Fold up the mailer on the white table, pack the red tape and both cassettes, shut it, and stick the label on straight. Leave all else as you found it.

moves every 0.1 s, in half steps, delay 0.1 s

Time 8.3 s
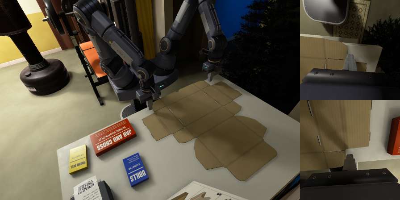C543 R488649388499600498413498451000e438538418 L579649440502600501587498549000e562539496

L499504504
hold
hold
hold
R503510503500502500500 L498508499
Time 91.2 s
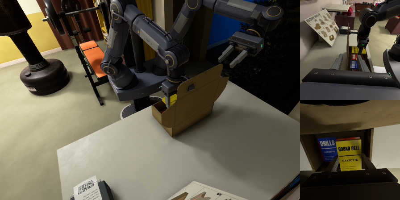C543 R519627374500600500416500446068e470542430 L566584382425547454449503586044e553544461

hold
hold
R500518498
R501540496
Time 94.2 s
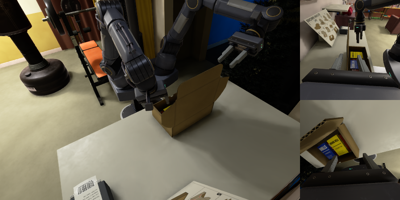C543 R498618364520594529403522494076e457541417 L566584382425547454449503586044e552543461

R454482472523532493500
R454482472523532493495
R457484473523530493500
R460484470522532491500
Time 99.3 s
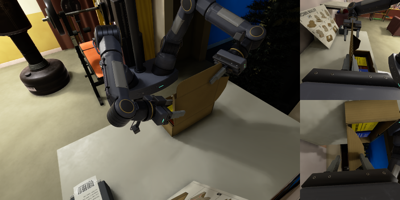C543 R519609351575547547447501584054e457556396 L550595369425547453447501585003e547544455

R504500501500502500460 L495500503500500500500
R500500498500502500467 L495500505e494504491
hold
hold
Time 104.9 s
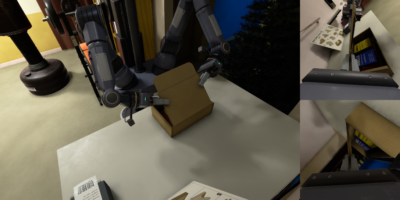C543 R510617366592534519462570560006e441542409 L548616389443534425463571560006e550537474

R503498503500500498500 L493506504499500502536
L502502510
L516500515500500500500
L537498526
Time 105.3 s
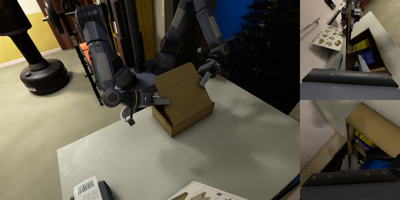C543 R511617366592535518462570560006e441542410 L548618391442533426463571560047e550538473

L551492535502498500500
L541476533512496499500
L516456525524494496500
L500438518534492494500
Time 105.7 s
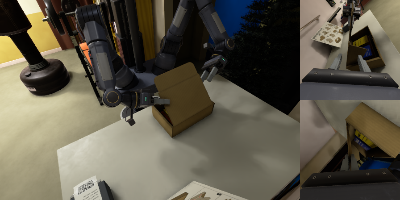C543 R511617366592535519462570560006e441542410 L555615396444538427462567564049e552537477

L494432516538492495500
L491432513538492495500
L488436511538490495500
L481446505538488495500
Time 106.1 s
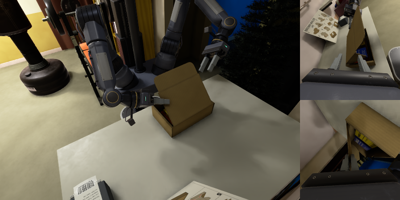C543 R511617366592535519462570560006e441542410 L554602399450558436461550577049e548533495

L472460494540488495500
L463476482540490495500e468492462
L454488472540490497500
L446500463538490497500
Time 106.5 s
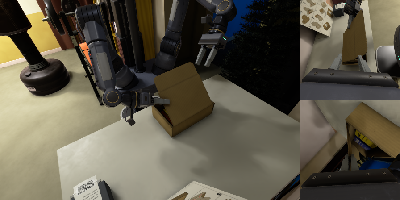C543 R511617366592535518462570560006e441542410 L548594397457576451456529585049e545533497

L441508460538490495500
L438512457540492495500
L438512457538492495500
L446510463534492496500
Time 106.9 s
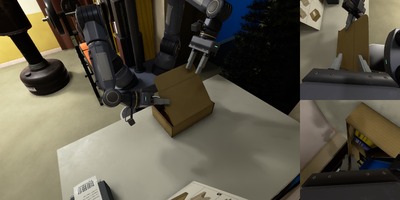C543 R511617366592535518462571560006e441542410 L537596389462588472451507587049e533532480

L453512474528492497500
L465524498516496498500
L472536519
L473544527498500499500
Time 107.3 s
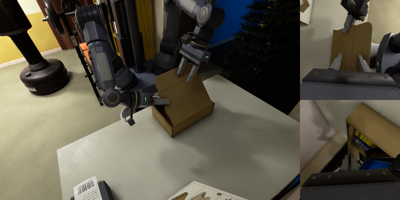C543 R511617366592535518462571559006e441542410 L528600385465593486448493585049e525536467

L474548519493500496500
L479542507483500490500
L487532499476500485500e486490534
L498528490476500487500e487492524
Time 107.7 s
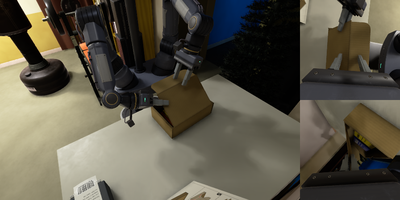C543 R510617366592535519461572558006e441542409 L524608388471593477448505585049e523533475

L503528485481500490500
L501522487
R508492508505502497500 L498512492493498497500
L495506497
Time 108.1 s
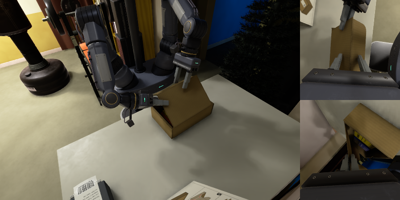C543 R510617365592535518461572558006e441542409 L525611386476592471448513585050e522533476

hold
hold
R504494507503500497540
R502498508503500497540
R500502508503500497540
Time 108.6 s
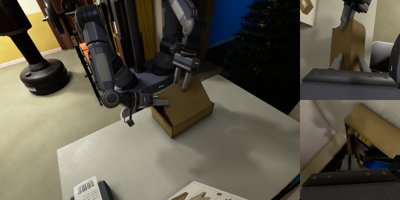C543 R510617366592534518462571559006e441542409 L525611386476592470448514584050e522533476

R500504508503500497540
R494504501502500500540
R485502495502500500500 L502500500498500500500
R467500481
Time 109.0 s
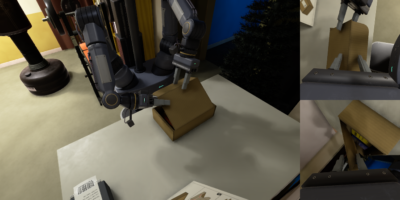C543 R510618366592533518462571560044e441543408 L525612386476592469448514584050e522533476

R453500468500500500500e498512482
R461502456497494507500
R481504447493488512460
R508508438488480519460 L500500502
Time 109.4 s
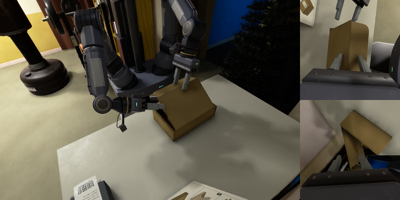C543 R502619359591536521459570558056e442546404 L525612386476592469448514584049e522533476

R528510436487476524460
R538512435486474528500
R539514439486474528460
R545518456486474526469
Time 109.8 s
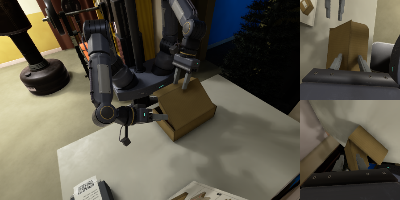C543 R506621347581551530441567545031e449553397 L525612385476592469448514584050e522533476

R552520475486474526500
R561524496484474526500e569544490
R564530511484474526500
R567534523484474526500
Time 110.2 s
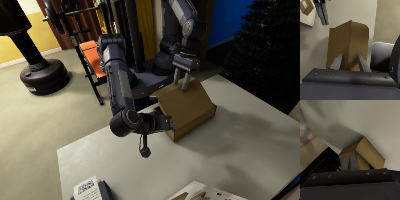C543 R516626340562568538422557526000e462563391 L525612385476592469448514584049e522533476

R568534527486474526500
R569534529486474526500
R568536533488476526500
R556532538490484517500
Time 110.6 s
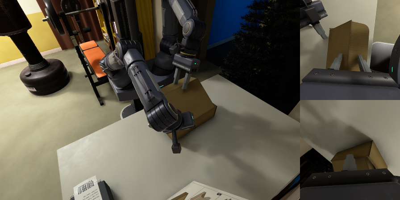C543 R530633345540582540409542504000e476572393 L525612386476592469448514584049e522533476

R544526545496492507500
R525518545 L500500498502500501500
R509512539 L503504495507500504500
R499508531500500500500 L507512488510500508500
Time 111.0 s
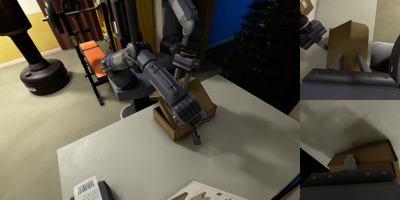C543 R540639353530587539406535496000e484574397 L525612386475592470448513584050e522533476

R493506522e507486519 L509520486510500508500
L503528493498498499500
L495532505481498488500
L489536513469500481500
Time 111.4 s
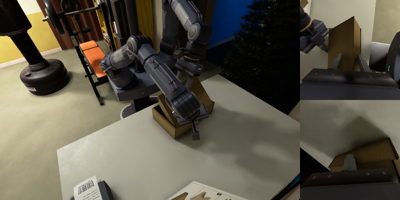C543 R540639357531587539406535495000e485570401 L526615384472593475447507585050e522534470

L489538515466500477500
L491538514464500478500
L493536512464500478500
L494528510471498482500
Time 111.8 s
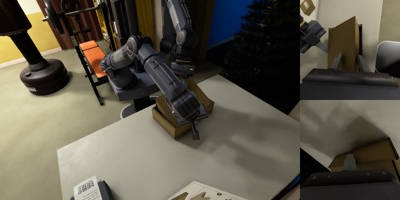C543 R539639357530587539406535495000e485570401 L524623387484588456450531581050e522532480

L496518507481498488520
L497508507495500497500
L496502507510500506500
L494500510522500513500
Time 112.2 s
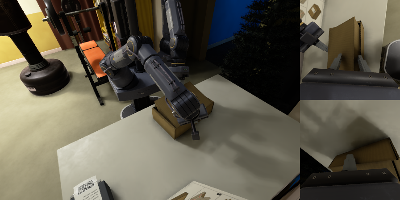C543 R539639357530587539406535495000e485570401 L522627389490583445453545576050e522531484

R497500503 L489502515529500518500
L490512517529500520500
L489524515526500516500
L493532512519500512500
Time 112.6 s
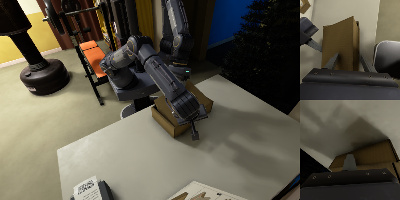C543 R539640357530587539406534496000e485570401 L521628391481590460449526582070e522532479

L496532507512500507500
L497526505
L499518502502500501500
hold
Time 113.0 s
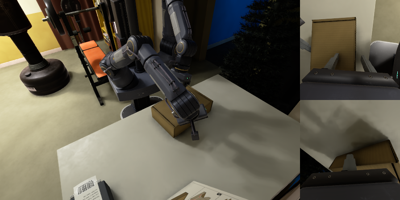C543 R539640357530587539406535496000e485570401 L520634393476592469448515584070e522534473

hold
L499504502
hold
R500496500 L499502502
R502484491498500500500 L499488502
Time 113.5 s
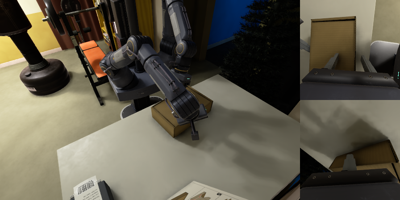C543 R539640357530587539406535496000e485570401 L520635393476592468448515584070e522534473

R502470483496496501500 L501472504
R490458474488488503500 L515464503502498501500
R474452469481480505500 L535470502505496503500
R463450466475474506500 L568482500508494506500
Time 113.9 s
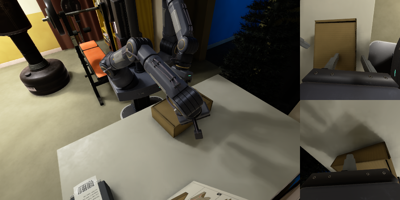C543 R537632352526590535406532486000e484571400 L523629393475592470446513583070e524533475

R457450465471472507500 L593494503510494508500
R453456466471472507500 L597502504512494507500
R451462468473472506526 L581508503510494506500e523514460
R443472468473472506500 L550520503
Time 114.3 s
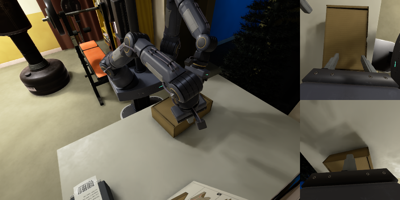C543 R530624346517596522409524465000e482567401 L540629393472593475443504582070e529534471

R439476469473472506500 L525530502502498501500
R434484473473472506500 L505530503
R431492471471472507500e486460534 L500522502
R430496473471472507500e484462537
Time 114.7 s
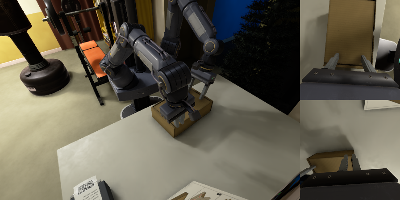C543 R517620339510599506418512444020e478559406 L545633393471592476442503581070e532536465

R430496473471472507500
R428496472473472506500
R430496472473474506500
R431496471473474508500
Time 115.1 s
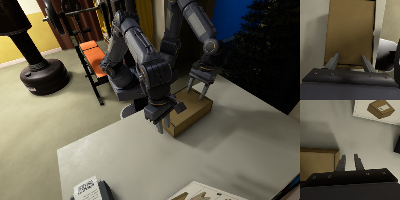C543 R502620334506599488431495428026e473551413 L545633393471592476442503581070e532537465

R432494473471472509500
R432492473471472507500
R432492473471472507500
R432494473473472506500e457474518
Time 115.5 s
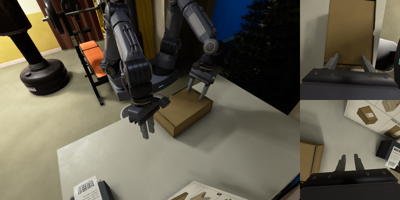C543 R488619328505595469447477419026e465544418 L545633393471592476442503581070e532537465

R434494474473474506500
R432492473473474506500
R432492473473472506500
R432492475473472506500
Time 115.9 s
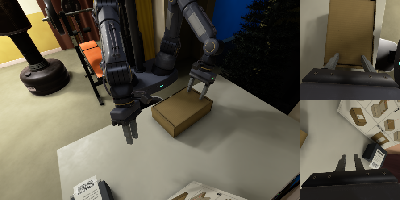C543 R474618322509588453465458416026e455539421 L545633393471592476442503581070e532537465

R434492474471474507500
R434492474471472507500
R434492474473472506500
R432492475473472506500
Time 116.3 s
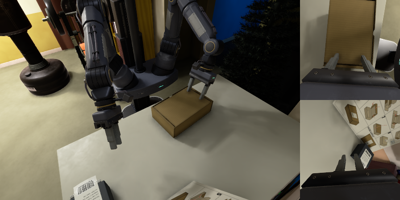C543 R461617317516577439483441421026e441536421 L545633393471592476442503581070e532537465

R437494478473474506500
R448496481477478506500
R457498483481480505500
R464500486482482504500
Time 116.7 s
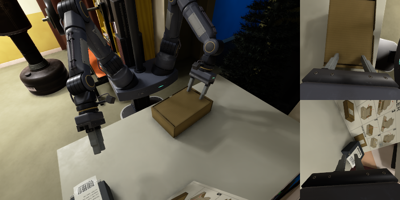C543 R449616312524567430499428431026e423537420 L545633393471592476442503581070e532537465

R464502488482484504500
R466504487484484504500
R468506487484484504500
R468506487484484504500e440528490
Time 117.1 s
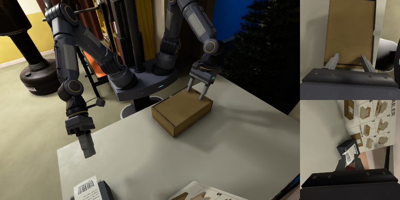C543 R442617309531559426508420440026e410541418 L545633393471592476442503581070e532537465

R468508487484484504500e434534491
R468510487482482504500e420548490
R464514486481482505500e404564492
R466510486482482504500e411566497
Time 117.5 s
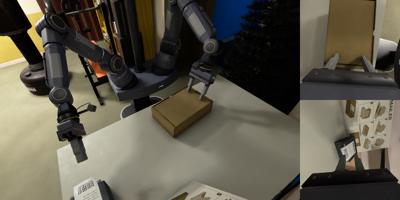C543 R435620306538552423517415451026e396548416 L545633393471592476442503581070e532537465

R472506488484486504500e428560499
R484504494e454540498
Re482516500
hold
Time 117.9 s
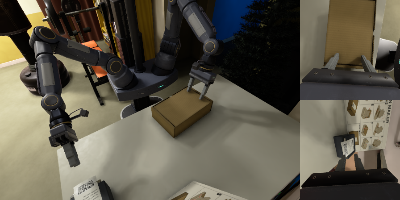C543 R430621304543546422522411460026e381560416 L545633393471593476442503581070e532537465

hold
R500498502
R500500502498498500500
R502510500493498497500
R503522497488500493500
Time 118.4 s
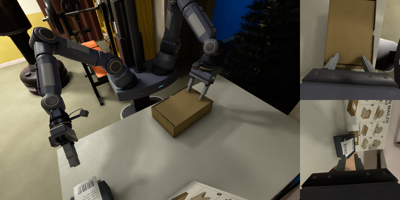C543 R430621304544545422523411461026e380560416 L545633393471593476442503581070e532537465

R504538493480500486500
R504546489472500484500
R506542482472500484500
R512534474476500485500
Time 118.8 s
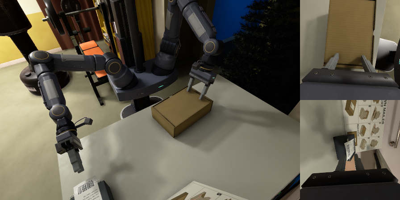C543 R431631301548526416513404477026e362594413 L545633393471593476442503581070e532537465

R517522469484500492500
R520514471491500496474
R519502475
R514500482
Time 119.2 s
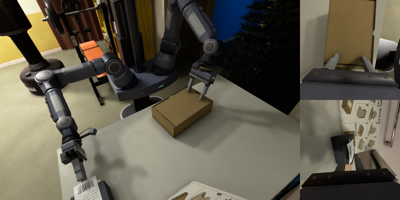C543 R434634295549518414509402485025e362609408 L545633393471593476442503581070e532537465

R508498490
hold
hold
R500504500
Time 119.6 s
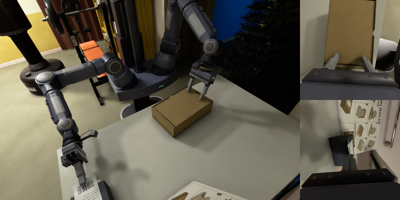C543 R435633293549517414509401485000e363609407 L545633393471592476442503581070e532537465

hold
hold
R502498500502500501500
R503492497505500503500
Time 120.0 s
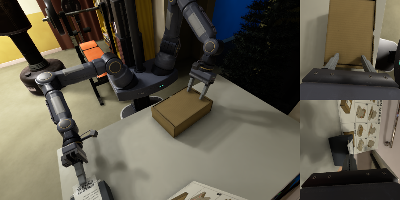C543 R435633293549517414508401485000e363609407 L545633393471592476442503581070e532537465

R505480495510500506500
R508468490512500507500
R512462483517500510500
R514464480521500511500
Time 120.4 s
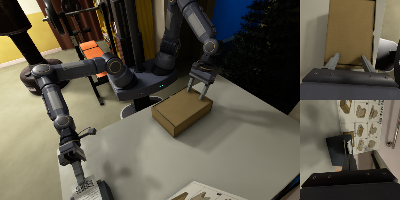C543 R436629292548524416512403479000e366598406 L545633393471593476442503581070e532537465

R514460480524500513500e581370485
R514454482524500515500
R516452480526500516500
R515448478526500516500
